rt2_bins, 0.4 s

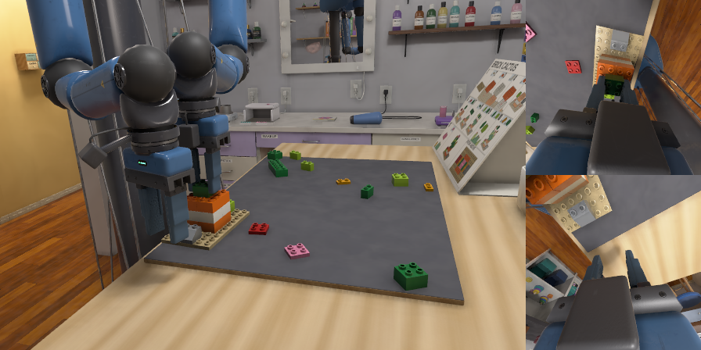R 380 -248 74, 0 1 -100, 100 10 0, 43. L 312 -117 95, 0 0 -100, -94 -33 0, 30. Base. Camera 867 -552 321, -66 70 -29, 74 67 -5

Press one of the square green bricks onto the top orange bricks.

0 128 128 128 128 128 128 137 128 128 121 128 128 128 255 128 128 128
